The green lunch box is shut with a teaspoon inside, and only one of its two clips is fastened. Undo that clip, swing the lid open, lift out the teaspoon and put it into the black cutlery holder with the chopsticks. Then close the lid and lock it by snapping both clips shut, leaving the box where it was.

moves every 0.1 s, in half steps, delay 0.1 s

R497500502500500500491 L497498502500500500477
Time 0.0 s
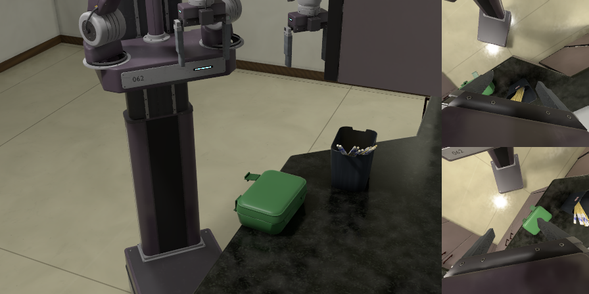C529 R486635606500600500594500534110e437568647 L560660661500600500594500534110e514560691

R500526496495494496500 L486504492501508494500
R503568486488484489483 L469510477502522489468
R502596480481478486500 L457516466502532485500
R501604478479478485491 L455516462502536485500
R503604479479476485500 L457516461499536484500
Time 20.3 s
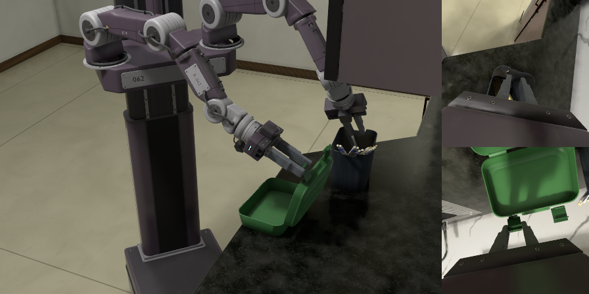C529 R548689557578541453551500586033e460619622 L598708638540584536590472466022e540607649

R497496502500500500490
hold
hold
hold
hold
hold
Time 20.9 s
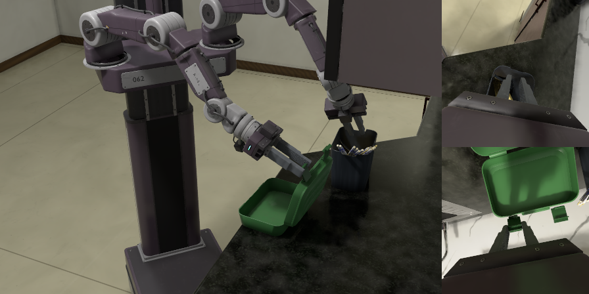C529 R548689557578541453551500586033e460619622 L598708637540584536590472466022e540607650

hold
R495496503 L495496503
R495494503
hold
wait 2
R487494506502500503506 L498456501
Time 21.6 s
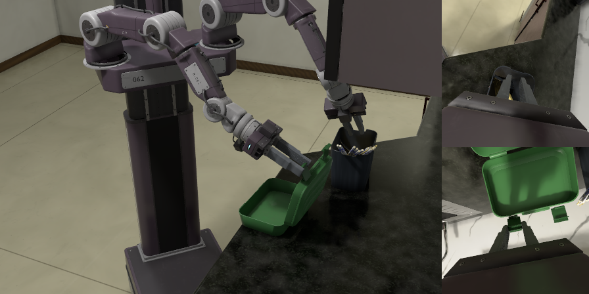C529 R548689557578541453551500586033e460618622 L598708638540584536590472466022e540607650

R475490513505500508500 L497416499
R458488524509500514500 L491398501498500501500
R446488534511500517500 L481404500496500505514
R433496540513500520500 L450436489489500512500
R426506544513500520500 L418476476480502520527
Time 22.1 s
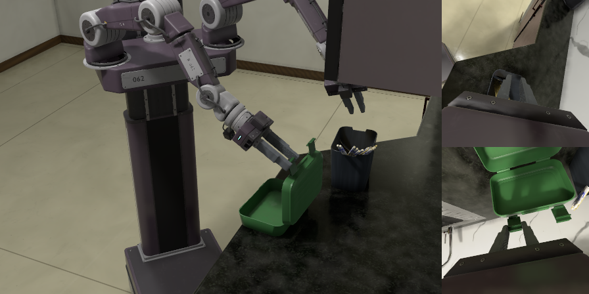C529 R539687563573552456551500586034e457607623 L595687637538586533590473467022e536593654

R421520547513500520500 L399506467474502526500
R419532549513500520506 L393522466472502527513
R421546547512500519500 L392528464473502529500
R425556545512500516500 L393530461472502530510
R431564541512500516506 L399530453472502530500
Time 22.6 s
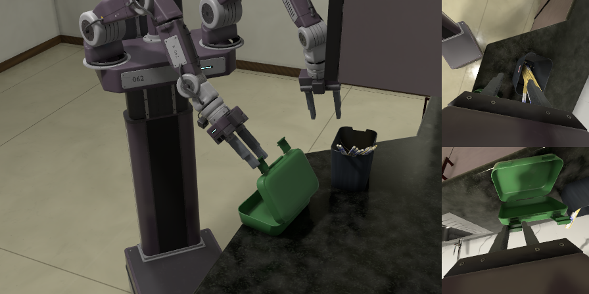C529 R519695574563568462551501586034e452595625 L569691628518598511594487469072e529582659

R438572537512500516500 L407528443470502528505
R447576531509500514500 L416526428470502528500
R455576526506500513500 L425526415470502528500
R465574522505500511500 L438524402470504528500
R473570517505500508500 L448524396470504528500
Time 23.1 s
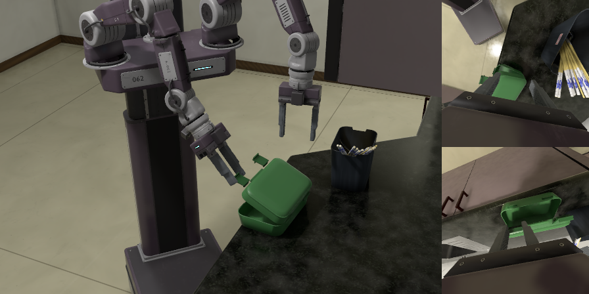C529 R506712582555577468551500586034e452600622 L549697612496599489595500469077e527583656

R481564512504500507500 L455522391472502527500
R486556509 L460522388472502527500
R492542505 L460520388473502524500
R493526504501500502510 L462520391473502524500
L465528404474502523500
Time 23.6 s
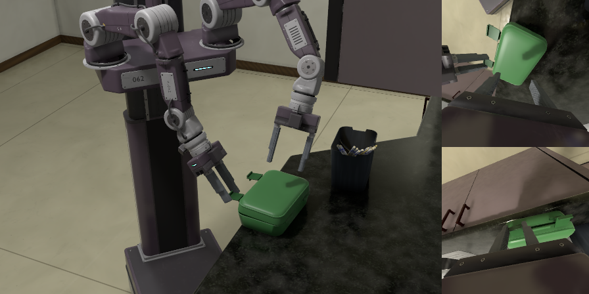C529 R502729585551580470551500586034e455612619 L536704581471589465592516464077e531599647

R493496504 L472540418478502518500
R485478510 L484556449486500511500
R481466512499500498497 L493564478
R497464502496500493500 L497544495
R516470492493500488500
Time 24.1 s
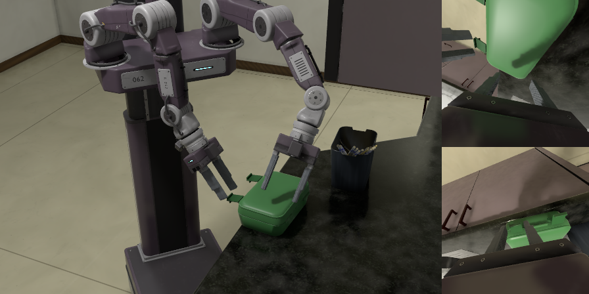C529 R499725586552580469551500586041e454609619 L532716566460580456589522461077e533621641

R516482492495500492497
hold
R500498500499500498497
L498500501498500501500
R497498502500500500497
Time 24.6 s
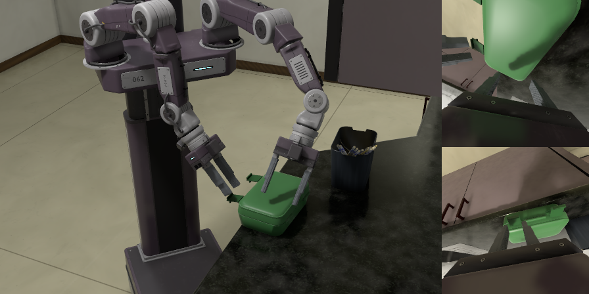C529 R502722584555576467551500586035e454608619 L532717566461580455589522461077e533623640

L498498504
R498498501500500500497
hold
R497500502500500500497
hold
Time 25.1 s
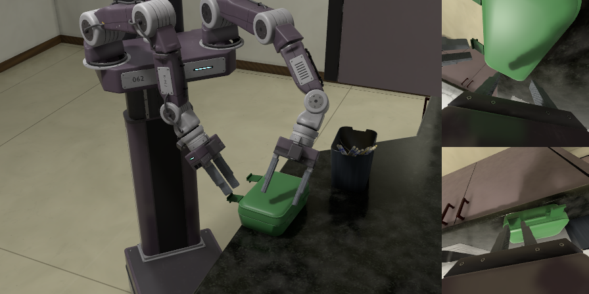C529 R502722584555577467551500586029e454608619 L532717566460580455589522461077e533623640

R498498501500500500497
hold
R498498501500500500497
hold
R497498502500500500497
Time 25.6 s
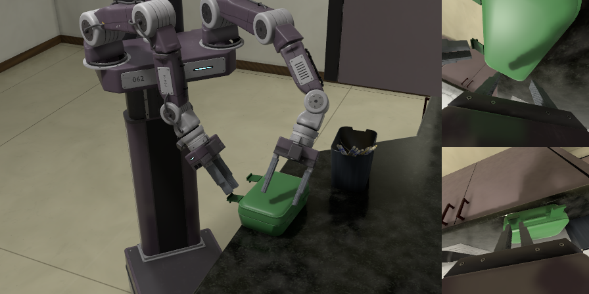C529 R502722584555577467551500586020e454608619 L532717566460580455589522461077e533623640

hold
R498498501499500498497
hold
R498498501500500500497
hold
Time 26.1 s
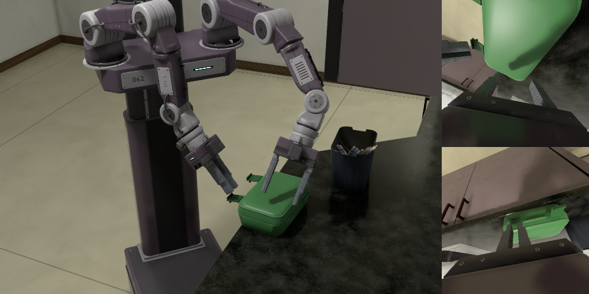C529 R502722584555576467551500586011e454608619 L532717566460580455589522461077e533623640

R498498501500500500497
hold
R497498502500500500497
hold
R497500502 L497508502
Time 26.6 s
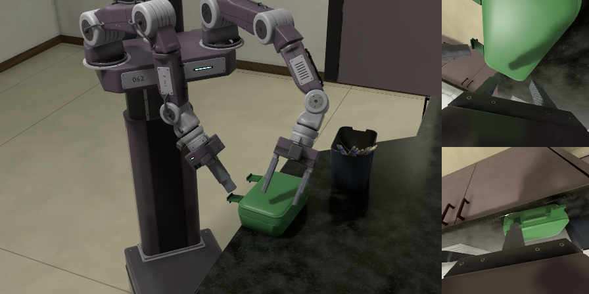C529 R502722584555577467551500586000e454608619 L532717566460580455589522461077e533623640

R496502500 L492528503
R492508503 L492538503
R490518504 L494534502
R492526505 L494522502500500500492
R493532504 L492512505
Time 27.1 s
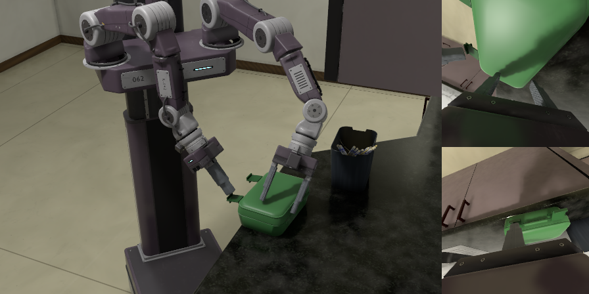C529 R501724585555577467551500586000e453610618 L531724566460580455589522461077e533629640

R500534500 L490512506
R504532495 L495514503
R510528494
R514524491 L495514503
R515520490
